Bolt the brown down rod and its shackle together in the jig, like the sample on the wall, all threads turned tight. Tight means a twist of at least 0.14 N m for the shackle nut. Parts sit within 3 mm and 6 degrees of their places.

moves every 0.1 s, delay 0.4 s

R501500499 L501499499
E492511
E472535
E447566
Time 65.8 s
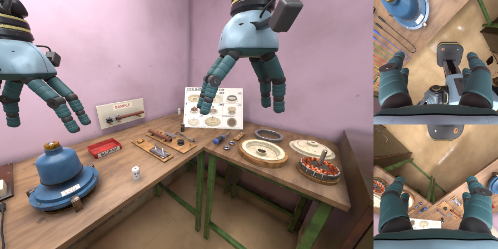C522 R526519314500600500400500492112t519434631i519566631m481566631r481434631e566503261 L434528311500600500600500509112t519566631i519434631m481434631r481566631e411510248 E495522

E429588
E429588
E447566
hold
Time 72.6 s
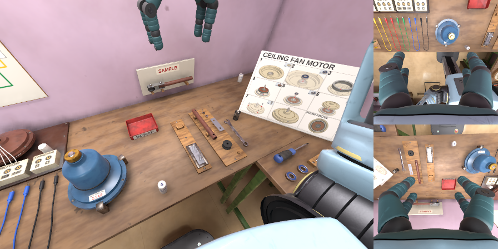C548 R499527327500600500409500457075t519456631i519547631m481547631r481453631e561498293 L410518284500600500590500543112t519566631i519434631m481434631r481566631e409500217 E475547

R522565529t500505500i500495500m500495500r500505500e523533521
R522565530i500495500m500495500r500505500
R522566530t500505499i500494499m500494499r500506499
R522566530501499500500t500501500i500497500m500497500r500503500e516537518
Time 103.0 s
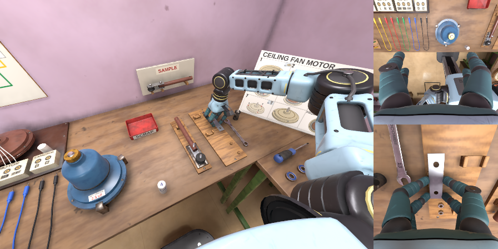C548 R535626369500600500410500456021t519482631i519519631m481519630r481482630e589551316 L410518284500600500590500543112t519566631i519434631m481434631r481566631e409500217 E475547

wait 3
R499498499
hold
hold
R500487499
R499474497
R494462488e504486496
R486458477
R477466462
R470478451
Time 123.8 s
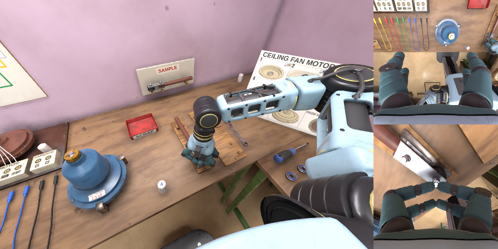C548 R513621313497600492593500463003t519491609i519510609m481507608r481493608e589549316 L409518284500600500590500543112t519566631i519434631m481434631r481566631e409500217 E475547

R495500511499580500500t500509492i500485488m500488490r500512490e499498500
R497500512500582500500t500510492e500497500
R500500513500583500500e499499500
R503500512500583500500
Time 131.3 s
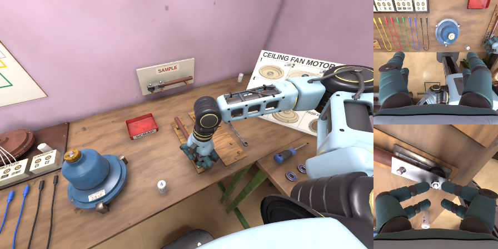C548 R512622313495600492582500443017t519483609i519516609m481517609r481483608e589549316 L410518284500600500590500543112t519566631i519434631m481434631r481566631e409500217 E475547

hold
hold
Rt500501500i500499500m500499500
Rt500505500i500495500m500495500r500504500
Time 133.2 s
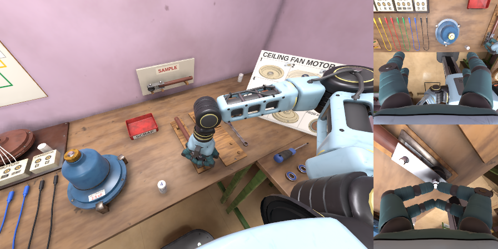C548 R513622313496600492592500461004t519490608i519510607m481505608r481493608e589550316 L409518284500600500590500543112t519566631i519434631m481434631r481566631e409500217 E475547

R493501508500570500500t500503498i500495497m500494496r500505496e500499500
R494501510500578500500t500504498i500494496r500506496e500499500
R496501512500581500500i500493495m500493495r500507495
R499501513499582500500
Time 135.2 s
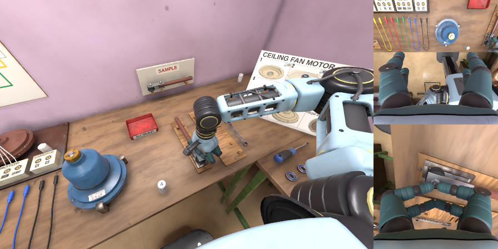C548 R519621320507600504448500585003t519490608i519509608m481504608r481494608e589550316 L409517284500600500590500543112t519566631i519434631m481434631r481566631e409500217 E475547

R496501488500575499500e499500501
R495501491500562499500e499501501
R496501494499543500500
R498501496499525500500
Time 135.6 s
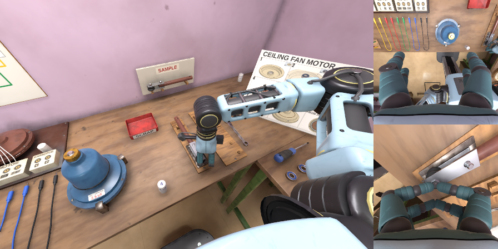C548 R519621316508600498522500598003t519490608i519509608m481504608r481494608e590551316 L409517284500600500590500543112t519566631i519434631m481434631r481566631e409500217 E475547

hold
hold
hold
hold
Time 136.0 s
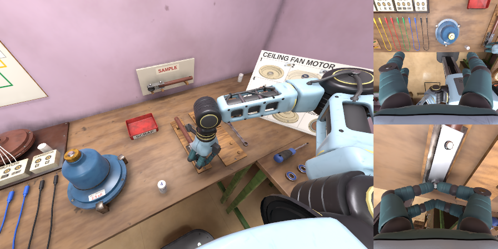C548 R518622314506600493575500566003t519490608i519509608m481504608r481494608e590551316 L409518284500600500590500543112t519566631i519434631m481434631r481566631e409500217 E475547

Rt500509494r500512490
Rt500504497i500493495m500494495r500506495
Rt500499500i500501500m500501500r500499500
Rt500497500i500503500m500502500r500498500
Rt500495500i500505500m500504500r500496500
Rt500492501i500508501m500510500r500492500
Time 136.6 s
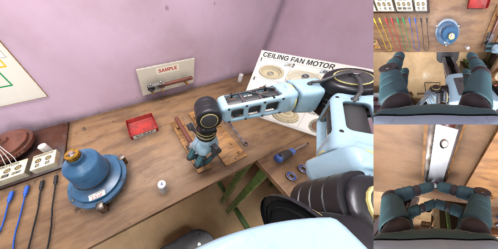C548 R518622313505600493580501561003t519490608i519509608m481504608r481493608e590551316 L409517284500600500590500543112t519566631i519434631m481434631r481566631e409500217 E475547

Ri500505501m500510500
R500499499t500498501
hold
R501499500501493500500r500498501
R502499501501482500500t500501500
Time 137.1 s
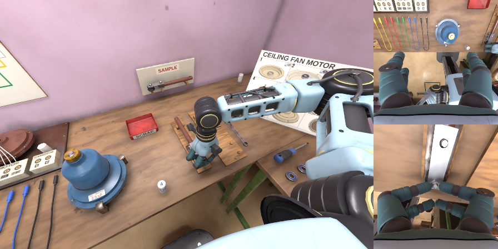C548 R518622313505600492580501561013t519485608i519514608m481509609r481489608e590551316 L409517284500600500590500543112t519566631i519434631m481434631r481566631e409500217 E475547

R504499504501464500500
R505499506500445500500
R505499509500431500500e498497501
R504499511500423500500e498496501
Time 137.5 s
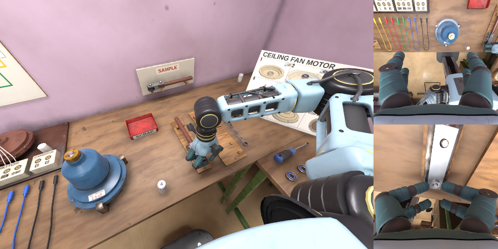C548 R518622313505600492579501561017t519483609i519516608m481516609r481484609e590551316 L410517284500600500590500543112t519566631i519434631m481434631r481566631e409500217 E475547

R502499512500420501500e498496500
R499499513500418501500e499497500
R496500512500418501500e499498500
R494499511501417501500e500499499
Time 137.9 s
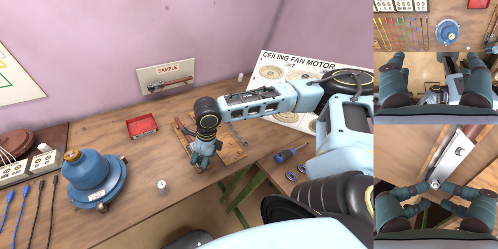C548 R519622316508600497532500595017t519483609i519516608m481516609r481483609e589551316 L409517284500600500590500543112t519566631i519434631m481434631r481566631e409500217 E475547

R491500508501417500500e498499501
R489499506501417500500e498499501
R488499503500418500500e499499501
R487500501500418500500e500499501
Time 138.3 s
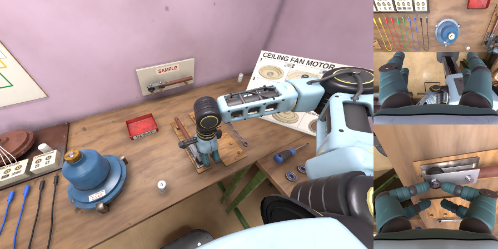C548 R519622320507600504448500586017t519483609i519516608m481516609r481483609e590550316 L409518284500600500590500543112t519566631i519434631m481434631r481566631e409500217 E475547

R487500498500418501500e501499500
R488499496500417501500e500500500
R489499493501417501500e499499500
R490499490501417501500e500500500
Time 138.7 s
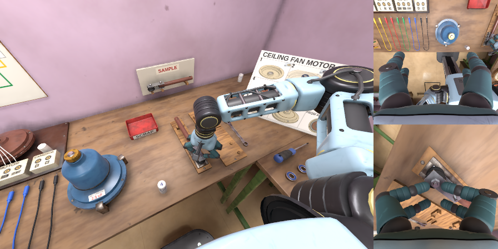C548 R516622322502600508403500525017t519483609i519516608m481516609r481483609e589550316 L410518284500600500590500543112t519566631i519434631m481434631r481566631e409500217 E475547

R493499488501417501500e499500500
R495499487500418501500e500500500
R498499487500418501500
R501500486500418501500
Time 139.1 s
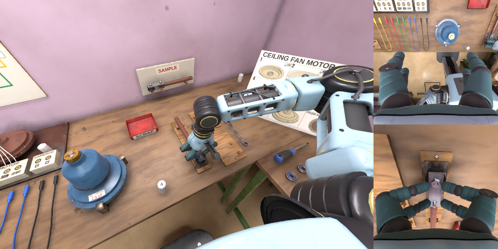C548 R512622321495600506419499442017t519483609i519516608m481516609r481483609e589550316 L410518284500600500590500543112t519566631i519434631m481434631r481566631e409500217 E475547

R504500487500417501500e498500501
R506501487500417501500e499499501
R507501489500426501500
R507501492500439501500
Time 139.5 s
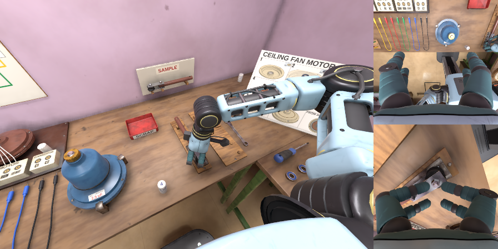C548 R510621318491600500493499400017t519483609i519516608m481516609r481483609e589549316 L409517284500600500590500543112t519566631i519434631m481434631r481566631e409500217 E475547

R506500495500458500500
R504500497500476500500
hold
hold
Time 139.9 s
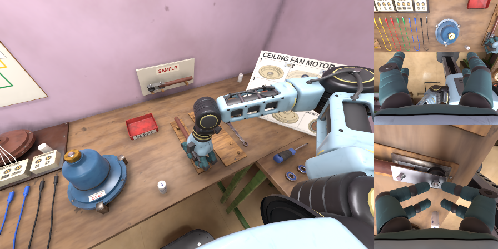C548 R511622314494600493572500430017t519483609i519516608m481516609r481483609e589550316 L410518284500600500590500543112t519566631i519434631m481434631r481566631e409500217 E475547

hold
hold
Rt500501501i500499501m500499501r500501500
Rt500505501i500496501m500495501r500505500
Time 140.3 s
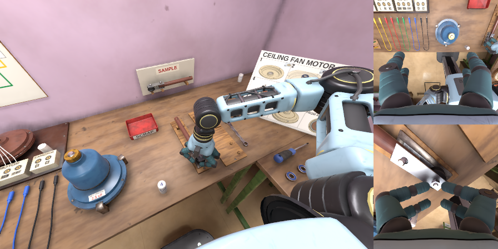C548 R513622313496600491592500460017t519483609i519516608m481516609r481483609e589550316 L409518284500600500590500543112t519566631i519434631m481434631r481566631e409500217 E475547

R500499499t500505500m500495500
Rt500506500i500495500m500495500r500505500
Ri500495500m500495500r500505500
Rt500500499i500500499m500495500r500505500
Rt500499499i500500499m500495500r500505500
